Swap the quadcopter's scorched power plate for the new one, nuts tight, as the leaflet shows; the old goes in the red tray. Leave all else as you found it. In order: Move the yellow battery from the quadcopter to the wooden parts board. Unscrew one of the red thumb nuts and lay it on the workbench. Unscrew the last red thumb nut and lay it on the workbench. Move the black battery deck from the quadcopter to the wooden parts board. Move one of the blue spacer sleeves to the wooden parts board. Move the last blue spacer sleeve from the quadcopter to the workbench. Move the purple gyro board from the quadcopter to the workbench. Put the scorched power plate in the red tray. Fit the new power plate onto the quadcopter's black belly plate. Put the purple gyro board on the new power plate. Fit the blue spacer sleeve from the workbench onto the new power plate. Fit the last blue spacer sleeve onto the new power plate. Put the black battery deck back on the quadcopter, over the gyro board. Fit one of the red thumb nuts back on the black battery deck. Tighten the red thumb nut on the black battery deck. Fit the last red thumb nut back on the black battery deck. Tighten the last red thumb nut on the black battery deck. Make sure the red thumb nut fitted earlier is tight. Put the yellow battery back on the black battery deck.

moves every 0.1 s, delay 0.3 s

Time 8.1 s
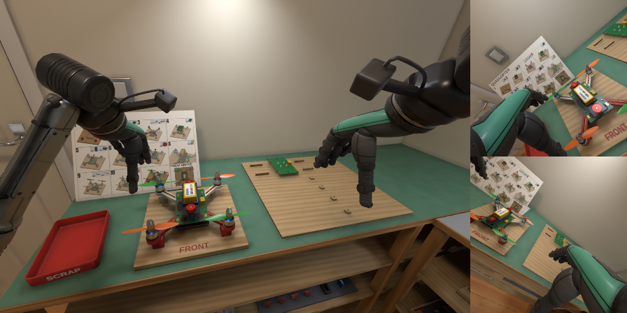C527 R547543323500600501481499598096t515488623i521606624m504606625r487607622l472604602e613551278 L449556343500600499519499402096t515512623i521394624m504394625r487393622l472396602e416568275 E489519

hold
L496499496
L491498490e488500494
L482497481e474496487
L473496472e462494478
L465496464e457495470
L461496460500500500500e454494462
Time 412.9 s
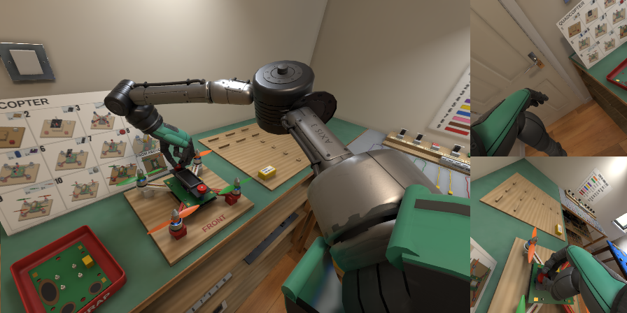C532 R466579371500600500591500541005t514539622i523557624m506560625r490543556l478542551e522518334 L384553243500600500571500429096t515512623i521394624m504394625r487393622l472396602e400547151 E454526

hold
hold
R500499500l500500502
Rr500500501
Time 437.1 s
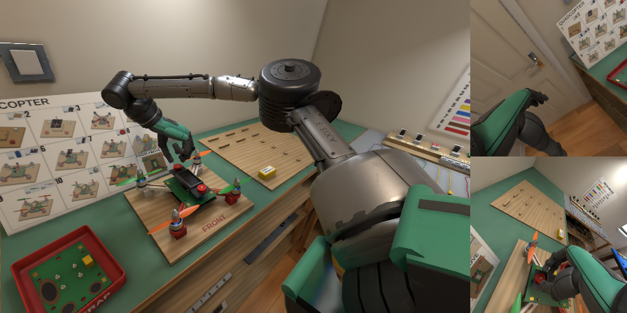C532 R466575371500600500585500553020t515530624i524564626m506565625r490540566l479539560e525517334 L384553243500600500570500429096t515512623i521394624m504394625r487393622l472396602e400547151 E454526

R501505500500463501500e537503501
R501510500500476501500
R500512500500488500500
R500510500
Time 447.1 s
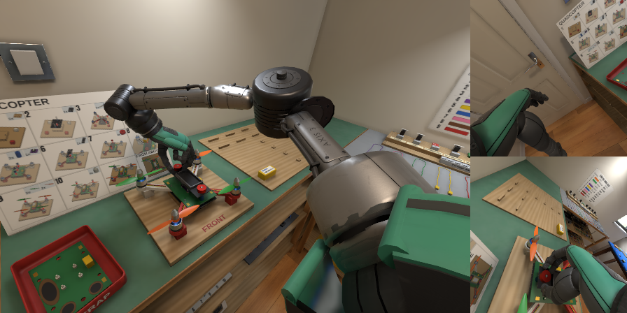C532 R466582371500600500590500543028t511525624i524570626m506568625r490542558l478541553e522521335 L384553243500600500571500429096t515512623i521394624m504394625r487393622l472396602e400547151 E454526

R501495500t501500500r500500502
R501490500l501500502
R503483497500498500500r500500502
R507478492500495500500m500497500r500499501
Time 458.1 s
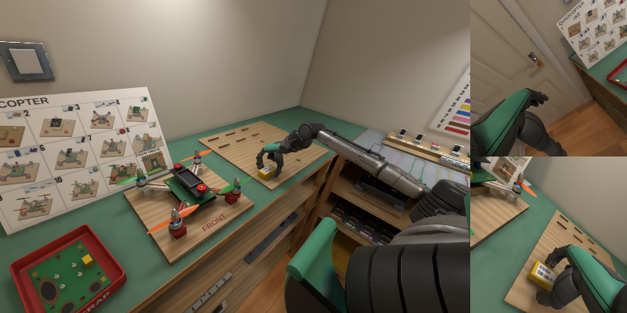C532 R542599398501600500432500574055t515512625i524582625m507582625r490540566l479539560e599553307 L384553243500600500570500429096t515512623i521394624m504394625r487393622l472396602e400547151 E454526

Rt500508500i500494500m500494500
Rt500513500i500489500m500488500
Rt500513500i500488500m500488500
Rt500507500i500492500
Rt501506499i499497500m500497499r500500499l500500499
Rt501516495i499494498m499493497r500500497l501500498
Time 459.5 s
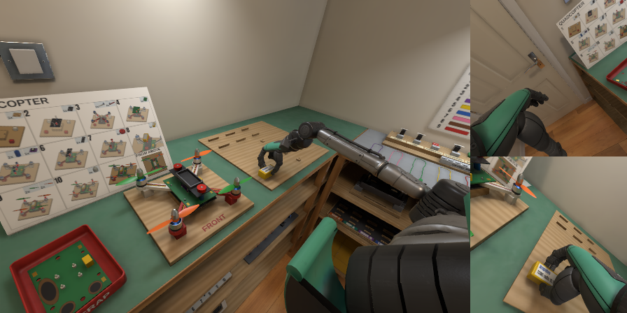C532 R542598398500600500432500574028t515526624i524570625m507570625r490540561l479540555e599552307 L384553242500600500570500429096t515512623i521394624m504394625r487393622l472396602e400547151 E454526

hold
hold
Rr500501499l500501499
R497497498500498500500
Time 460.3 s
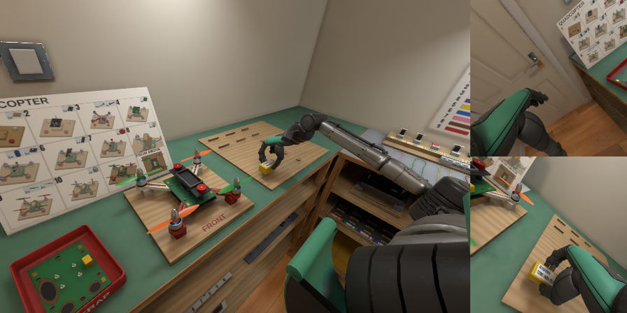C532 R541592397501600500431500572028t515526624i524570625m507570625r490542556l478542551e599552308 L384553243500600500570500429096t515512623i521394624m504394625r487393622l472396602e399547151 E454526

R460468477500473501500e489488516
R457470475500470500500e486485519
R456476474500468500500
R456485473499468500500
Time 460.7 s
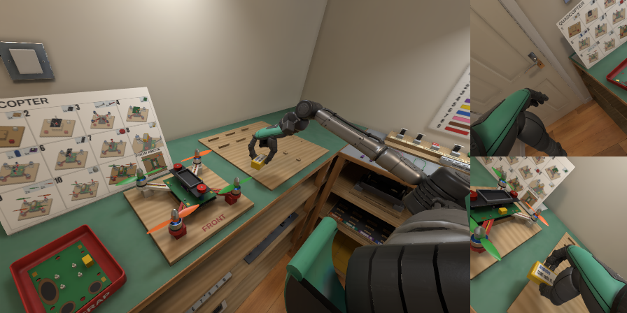C532 R529583390500600501413500550028t515526624i524570625m507569625r490542556l478542551e597549311 L384553243500600500570500429096t515512623i521394624m504394625r487393622l472396602e400547151 E454526

R455491474499468501500
R455494474499468501500
R455495473499468501500
R455495473499468501500
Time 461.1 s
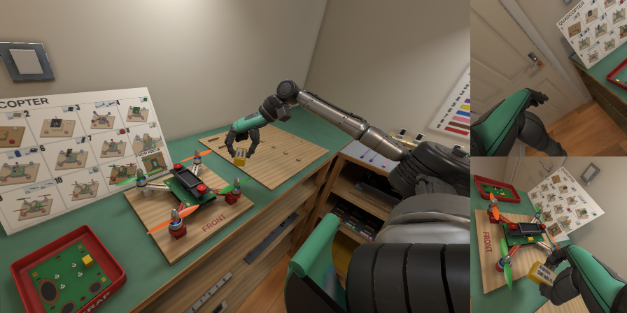C532 R511574380500600501400500506028t515526624i524570625m507569625r490542556l478542551e591541319 L384553243500600500571500429096t515512623i521394624m504394625r487393622l472396602e400547151 E454526

R455495473499469501500
R458496475499471501500
R463498478500473501500
R472502483500480501500
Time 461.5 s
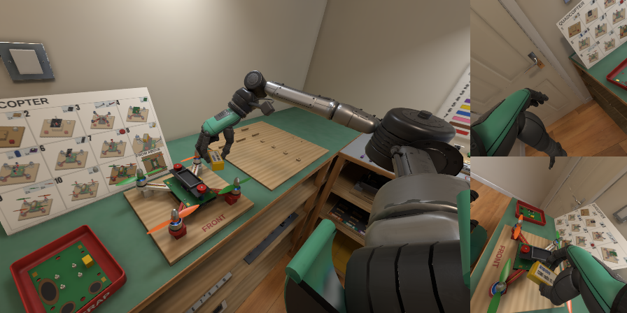C532 R492572369499600501408500460028t515526624i524570625m507569625r490542556l478542551e579530328 L384553243500600500571500429096t515512623i521394624m504394625r487393622l472396602e400547151 E454526

R484506490500489500500
R494507496500495500500
R499505499
R499502499
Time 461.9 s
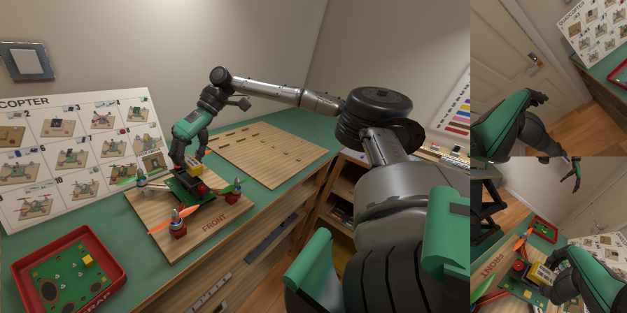C532 R478572360499600500427499432028t515526624i524570625m507569625r490542556l478542551e564524334 L384553243500600500571500429096t515512623i521394624m504394625r487393622l472396602e400547151 E454526

R499500499500500500500
hold
R500500500t502525491i498486496r499501499
hold
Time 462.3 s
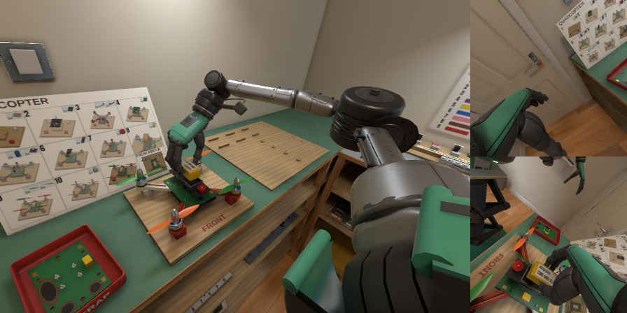C532 R476574360499600500429499430028t515526624i524570625m507569625r490542556l478542551e561524335 L384553243500600500570500429096t515512623i521394624m504394625r487393622l472396602e399547151 E454526

hold
hold
R502504501
R503508502499500501500
R503510502
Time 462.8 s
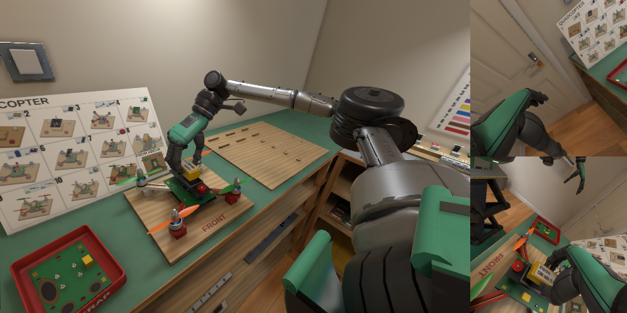C532 R476574360499600500429499429028t515526624i523570625m506569625r490543556l478542551e561524335 L384553243500600500570500429096t515512623i521394624m504394625r487393622l472396602e400547151 E454526

R501508501
R500506500
R500504499
R501505500
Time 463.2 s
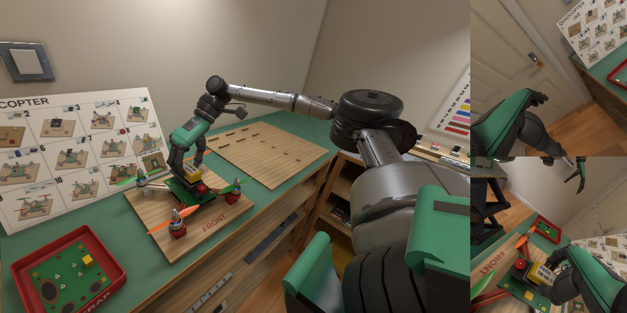C532 R477577360498600499429498429028t515526624i523570625m506569625r490543556l478542551e561525335 L384553243500600500570500429096t515512623i521394624m504394625r487393622l472396602e400547151 E454526

R500505500
hold
R500500500
hold
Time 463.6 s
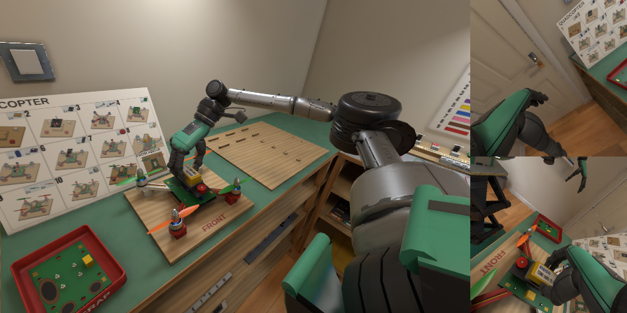C532 R477579360498600499429498429028t515526624i523570625m506569625r490543556l478542551e561526335 L384553243500600500570500429096t515512623i521394624m504394625r487393622l472396602e400547151 E454526

hold
Rt501513497i500493499m500493498
Rt499500500i500499500m500499500
Rt500499500i500501500m500501500
Rt500499500i499502500m500501500
Rt500499500i500502500m500502500
Rt500498500i500503500m500503500
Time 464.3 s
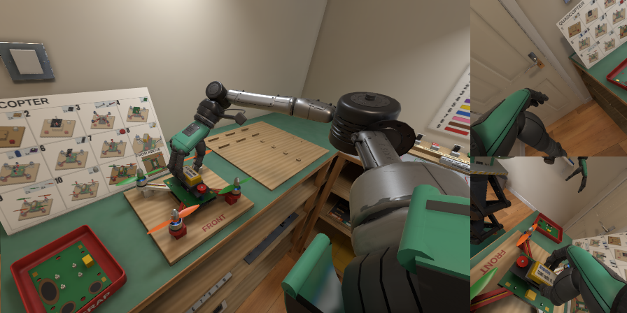C532 R477580360498600499429498429031t515525624i524570625m507570625r490543556l478542551e561526335 L384553243500600500570500429096t515512623i521394624m504394625r487393622l472396602e400547151 E454526

Rt500490500i500508500m500509500r500499504l501498502
Rt500488500i500510500m500510500l501498503
Ri500507500r500498507l501498506
hold
Rr500500503l500499503
Rr500500502l500500502
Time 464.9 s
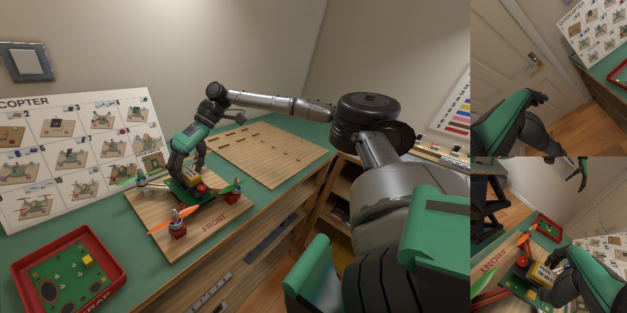C532 R477580360498600499429498429048t515516624i523579625m507579625r490542559l479540553e561526335 L384553243500600500570500429096t515512623i521394624m504394625r487393622l472396602e400547151 E454526

Rr500500502l500500502
R500499500
R500495500r500500502
R500489500
R501480499
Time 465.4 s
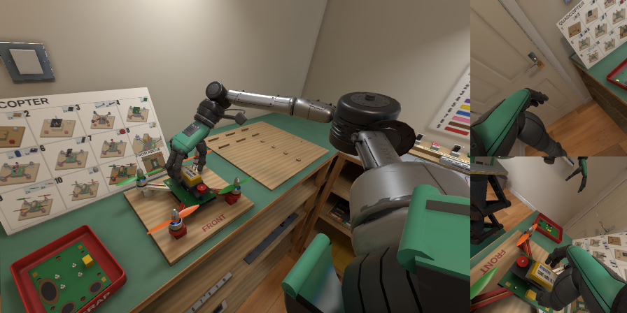C532 R477580360498600499429498429056t515511624i523582625m507582625r490541565l478539559e561526335 L384553243500600500570500429096t515512623i521394624m504394625r487393622l472396602e400547151 E454526

R502470498
R503461497
R504454497e501487497
R504454496e500486497
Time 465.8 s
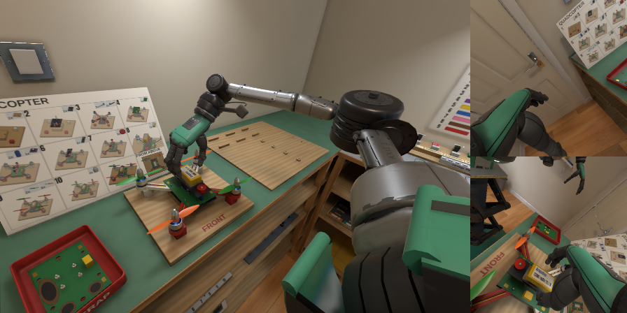C532 R477574360498600499429498429056t515511624i523582625m507582625r490541566l478539559e562526335 L384553243500600500570500429096t515512623i521394624m504394625r487393622l472396602e400547151 E454526

R504457496e499486497
R503466496
R502477498
R501488499
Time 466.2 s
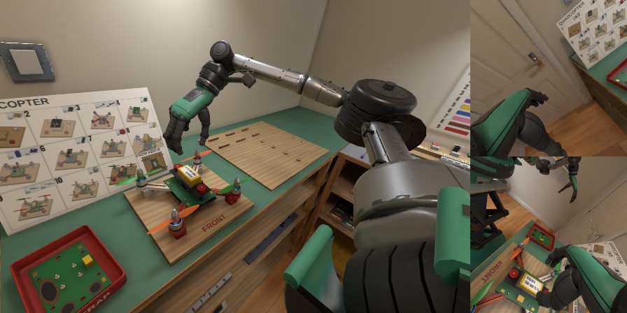C532 R479556359498600499429498430056t515511624i523582625m507582625r490541566l478539559e562521334 L384553243500600500570500429096t515512623i521394624m504394625r487393622l472396602e400547151 E454526

R500493499
hold
R501499500
hold
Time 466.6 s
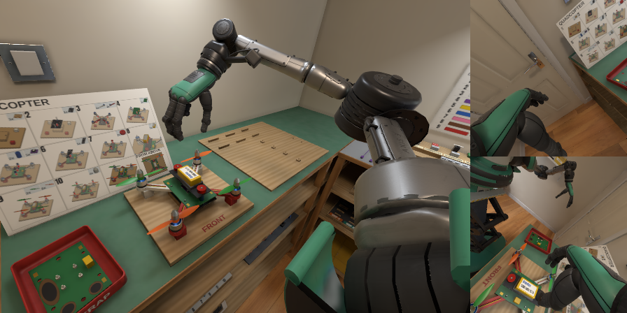C532 R479547358498600499429498429056t515511624i523582625m507583625r490541566l478539559e562518333 L384553243500600500571500429096t515512623i521394624m504394625r487393622l472396602e400547151 E454526

hold
hold
hold
hold
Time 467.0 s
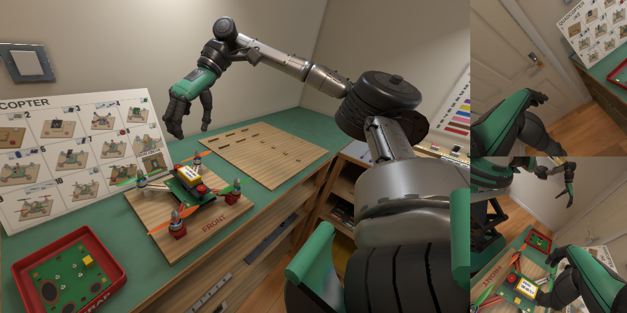C532 R480547358498600499429498429056t515511624i523582625m507583625r490541566l478539559e562518333 L384553243500600500571500429096t515512623i521394624m504394625r487393622l472396602e400547151 E454526

hold
hold
hold
hold
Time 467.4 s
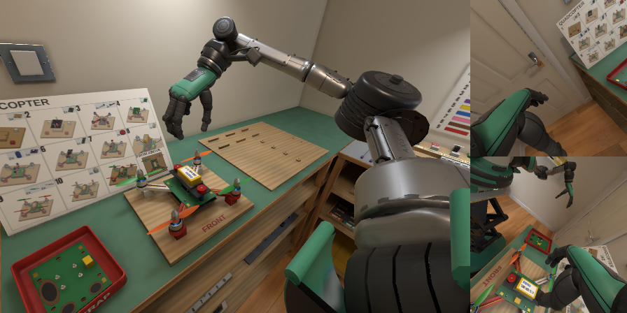C532 R480547358498600499429498429056t515511624i523582625m507583625r490541566l478539559e562518333 L384553243500600500571500429096t515512623i521394624m504394625r487393622l472396602e400547151 E454526

hold
hold
hold
hold
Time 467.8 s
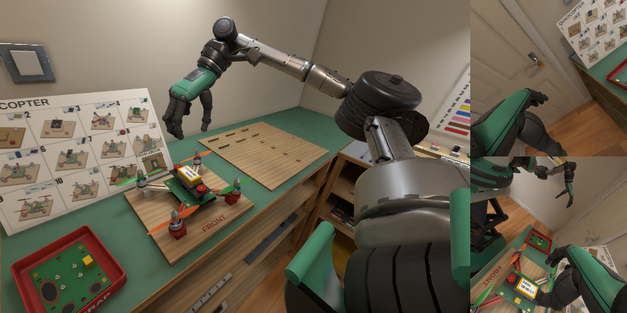C532 R480547358498600499429498429056t515511624i523582625m507583625r490541566l478539559e562518333 L384553243500600500571500429096t515512623i521394624m504394625r487393622l472396602e400547151 E454526

done
